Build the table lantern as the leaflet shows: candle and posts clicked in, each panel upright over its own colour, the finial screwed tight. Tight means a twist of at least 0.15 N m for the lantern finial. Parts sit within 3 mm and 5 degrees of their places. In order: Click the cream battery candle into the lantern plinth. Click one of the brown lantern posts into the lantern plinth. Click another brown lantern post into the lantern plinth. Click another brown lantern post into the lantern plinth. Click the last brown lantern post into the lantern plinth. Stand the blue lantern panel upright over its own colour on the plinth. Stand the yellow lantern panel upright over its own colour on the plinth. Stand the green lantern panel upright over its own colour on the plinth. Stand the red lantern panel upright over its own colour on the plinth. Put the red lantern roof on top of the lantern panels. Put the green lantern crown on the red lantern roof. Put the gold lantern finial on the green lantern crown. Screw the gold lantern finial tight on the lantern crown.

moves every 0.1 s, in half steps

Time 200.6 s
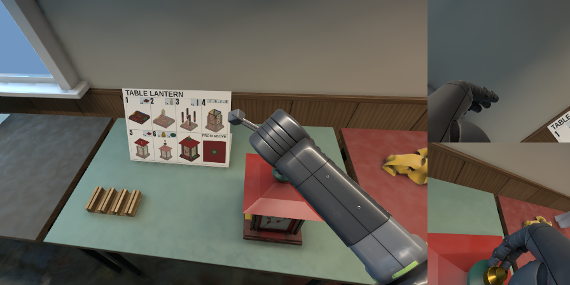C548 R538616332500600500575500566018t514530624i524563625m506564625r490542556l478542551e558581247 L390543350510587549481550415096t515512623i521394624m504394625r487393622l472396602e329570283

R496498500498574499500t504521493m500491496
R494498500498550499500t504519494i497490497m500492497e475526552
R494498498498526499500t504517494i498491497m500493497
Rt505517495
Rt505516495i498491497m500493497
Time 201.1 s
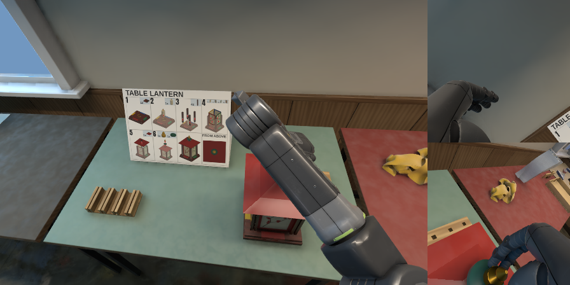C548 R538616332500600500595500531018t514530624i524563626m506564625r490542556l478542551e552590259 L390543350510587549481550415096t515512623i521394624m504394625r487393622l472396602e329570283

hold
R496496499500498500500t503511497i499494498m500495498
R496496499500494500500t500502500i500498500m500499500
R496496499500484500500t500499500i501500500m500501500
R494496498499466502500t500499500i500501500m500501500
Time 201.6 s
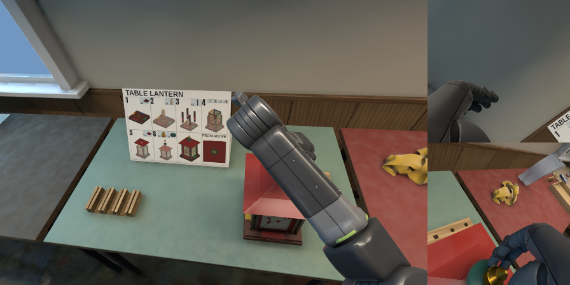C548 R538616332501600500593499536021t514529624i524564626m506565625r490542556l478542551e553590258 L390543350510587549481550415096t515512623i521394624m504394625r487393622l472396602e329570283

R496498499499446502500t500498500i500502500m500502500
R499498497500424500500t500498500i500502500m500502500
R498498495500410500500t500496500i500503500m500503500
R499496493500404500500e518382412
R498494495501406503500t500498500i500503500m500501500r500499502l500499502
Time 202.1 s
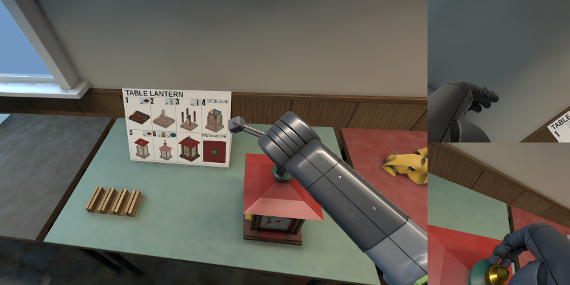C548 R537616332501600499547501588028t514525624i525568626m506569625r490542556l478542551e560569239 L390543350510587549481550415096t515512623i521394624m504394625r487393622l472396602e329570283

R501494498501414503500i499502500r500499504l501498503
R503496499502420501500t501500500r500497505l501498505
R503498499502422501500r500499506l500499504
R503496499501424503500l500500503
R500496500499420502500r500501503l500500503
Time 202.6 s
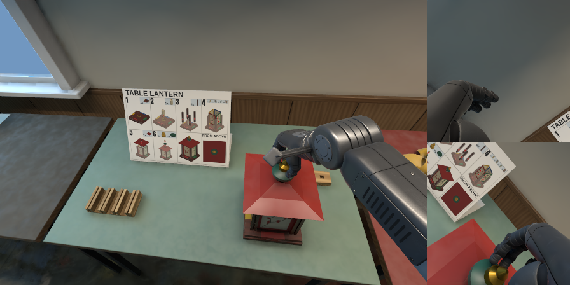C548 R538616332500600499474501597030t515524624i524570626m506569625r490540563l478540556e560562233 L390543350510587549481550415096t515512623i521394624m504394625r487393622l472396602e329570283

R498498499500414500500r500500502
R498498499502408501500r500500502
R500496500502406501500l500500501
R498498499500402500500r500500501
R498500499498402499500
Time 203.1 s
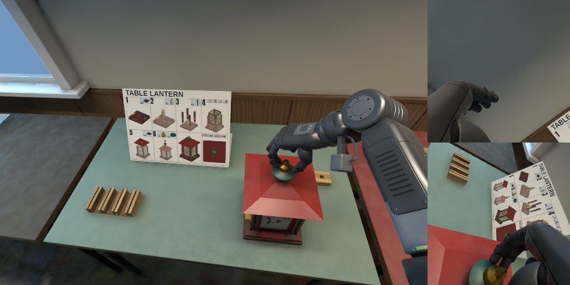C548 R538616332499600501410499544030t515524624i524570626m506569625r490540566l478540559e557580249 L390543350510587549481550415096t515512623i521394624m504394625r487393622l472396602e329570283

R498500499499408497500
R496498499499426497500
R497496497499448497500
R500496496499472497500
hold
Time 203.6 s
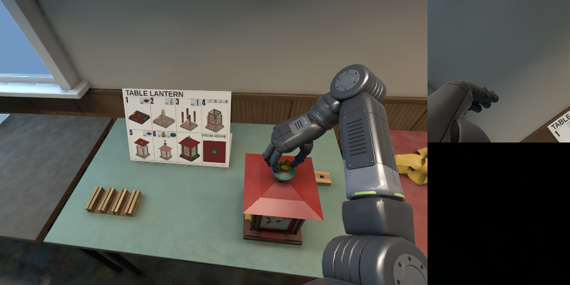C548 R538616333499600501401499487030t515524624i524570626m506569625r490540566l478540559e548587267 L390543350510587549481550415096t515512623i521394624m504394625r487393622l472396602e329570283

R500498496
hold
Rt500503500i500495499m500496500
R497498497500504500500t500504500i500493499m500495500
R497498497500508500500t500504500m500495500
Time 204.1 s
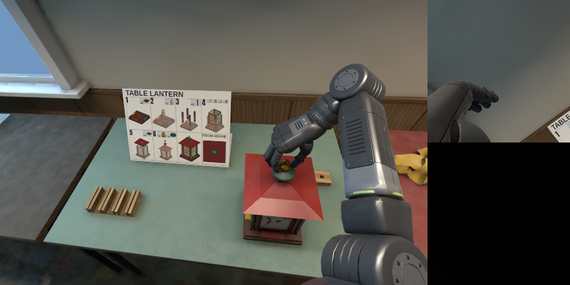C548 R538616333500600500401500488024t515526624i524566625m506566626r490540566l478540559e548587267 L390543350510587549481550415096t515512623i521394624m504394625r487393622l472396602e329570283

R500496496500514500500t500504500m500496500
R500496496500528500500t501507498m500496498e517492473
R500498496501560498500t502520493i499491497m500490495r500500498l501500498
R500498496501588498500t504531487i498485494m499485492r500500497
R498496495500598500500t504531487i497483494m499484493l501501497
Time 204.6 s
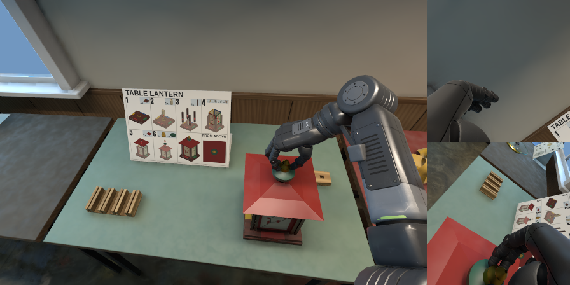C548 R538616332501600500405501530018t514530623i524564625m506563625r490540564l479540558e555584254 L390543350510587549481550415096t515512623i521394624m504394625r487393622l472396602e329570283

R498496495502600501500t505532487i497482494m499483493r500500497
R497496497502598501500r500500497l501500498
R495496496502594501500t505529488i497484494m500485493l500500498e506418436
R494496498502588501500t505525490i497487495m500487494r500500497l500500498
R496496499502582501500t505521493i497490497m500489496l500500498
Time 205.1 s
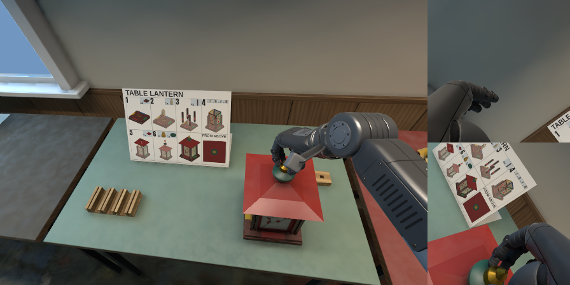C548 R538616332500600499463501593017t514530624i524563625m506563625r490540560l479540554e560563234 L390543350510587549481550415096t515512623i521394624m504394625r487393622l472396602e329570283

R496496499502576501500t505517495i498492498m500491497r500501497l500501498
R494498498500576500500t504516495m500492497l500501498
R494498498500576500500t503514496i499492497m500493497r500501498l500501498
R494498500501580498500t503513496r500501498
R494498500501586498500t503514496m500492497
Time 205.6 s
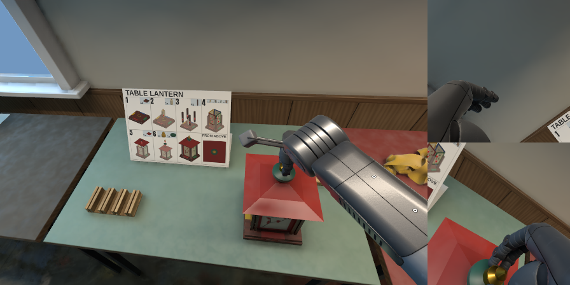C548 R538616332500600499533501594019t515530624i524563625m506563625r490541557l478541551e559562235 L390543350510587549481550415096t515512623i521394624m504394625r487393622l472396602e329570283

R496498500503594499500t504518494i498490497m500490496r500501499
R497498501501600498500t504521492i498489496m500489495r499502499e478638592
R496496500500594500500t504522492i498488496
R493496501498574499500t503524492
R496496500499548497500t504524491i497487496m499488495e472536553
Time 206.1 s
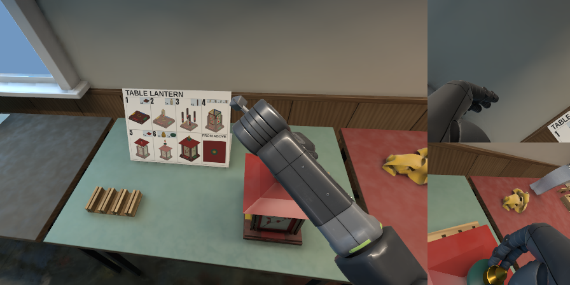C548 R538616332499600500591501541018t515530624i524563625m506563625r490543556l478542551e553589256 L390543350510587549481550415096t515512623i521394624m504394625r487393622l472396602e329570283

R496496499499522497500
Rt505523492i497488496m500488495
R497496497500502500500
Rt504521493m500489496
hold
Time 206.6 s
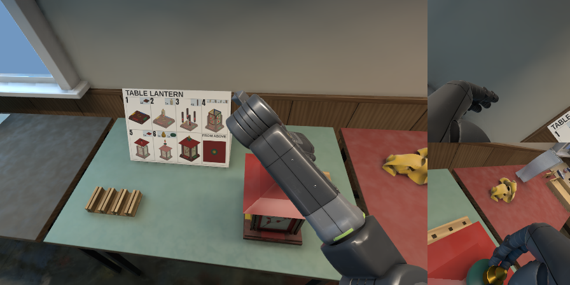C548 R538616332500600500595500531018t515530624i523564625m506563625r489543556l478542551e552591259 L390543350510587549481550415096t515512623i521394624m504394625r487393622l472396602e329570283

R496496499500498500500t502513497i499493498m500494498
R496496499500494500500t500502500i500499500m501499500
R496496499500482500500t500499500i500501500m501501500
R496498499500464500500t500499500i500501500m500502500
R496498499500444500500t500498499i500502499m500502499
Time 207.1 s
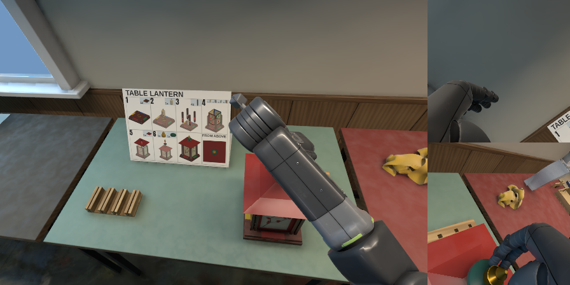C548 R538616332500600500590500545022t515528624i523565625m506565626r489543556l478542551e554588255 L390543350510587549481550415096t515512623i521394624m504394625r487393622l472396602e329570283

R497498497500424500500t500498500i500502500m500502500
R498496495500410500500t500497500i500503500m500502499
R498494495501404503500i500502500e518382412
R500496496501406503500m500502500
R501494496501414503500
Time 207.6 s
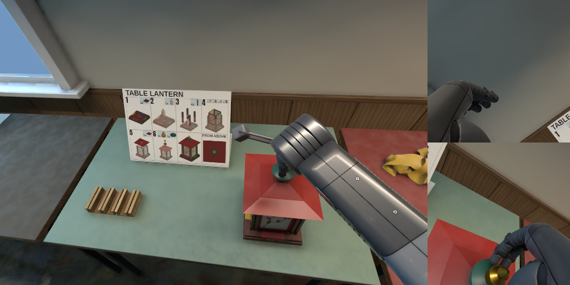C548 R537616332500600499530501595028t515525624i523568625m506568625r489543556l478542551e560565236 L390543350510587549481550416096t515512623i521394624m504394625r487393622l472396602e329570283

R501496498502420501500
R502496501502422501500r500499501l500499501
R503498499502422501500r500499502
R501498498501422503500r501497503l500499504
R500498500500416500500r500499505
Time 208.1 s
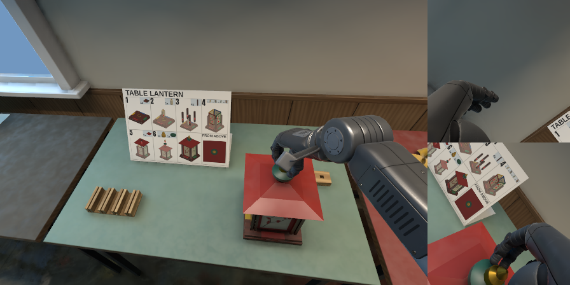C548 R538616332500600500458500591029t515525624i523568625m506569625r490542558l478541553e560564234 L390543350510587549481550415096t515512623i521394624m504394625r487393622l472396602e329570283

R498496499500408500500i500501500r500499504l501498504
R498496499500406500500l501499504
R498498499500402500500r500500502l501499504
R498500499500402500500r500500502l501500502
R498498499498408499500r500500502l500500502
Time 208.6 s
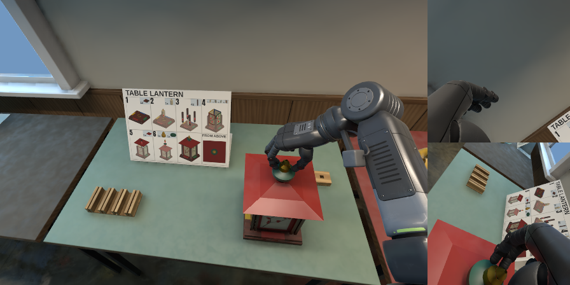C548 R538616332499600501403499526029t515525624i523569625m506569625r490541563l479539559e555583255 L390543350510587549481550415096t515512623i521394624m504394625r487393622l472396602e329570283

R498498499499428497500r500500502l500500501
R497496497499450497500r500500502
R499496493499476497500r500500502
hold
hold
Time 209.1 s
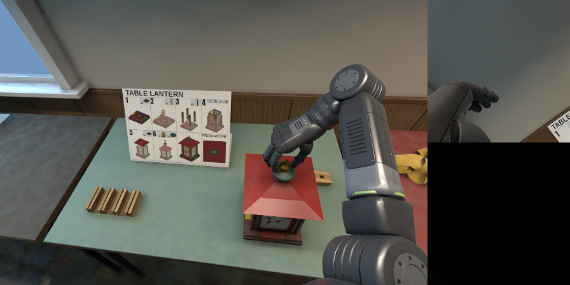C548 R538616332499600500401499487029t515525624i524569625m506569625r490540566l478539560e548587267 L390543350510587549481550415096t515512623i521394624m504394625r487393622l472396602e329570283

hold
R498498499
Rm500499500
Rt500504500i500497500m500495500
R499498497500504500500
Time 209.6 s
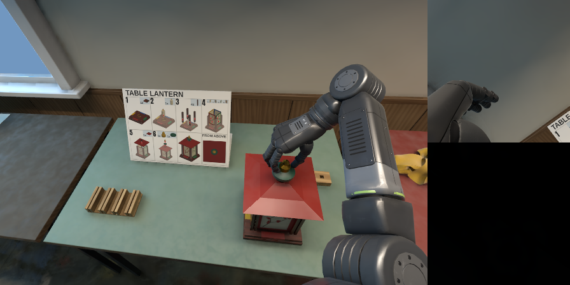C548 R538616332500600500401500487028t515525624i523569625m506568625r490541566l478539560e548587267 L390543350510587549481550415096t515512623i521394624m504394625r487393622l472396602e329570283

R499498497500512500500i500497500m500495500
R499496497501520498500t500503501i500497501m500499500
R500498496501546498500t500499500i500497500
R498498495500578500500t500501500i500499500m500498499
R498496495500598500500t501515495i499494498m500492497r500500499l501500499
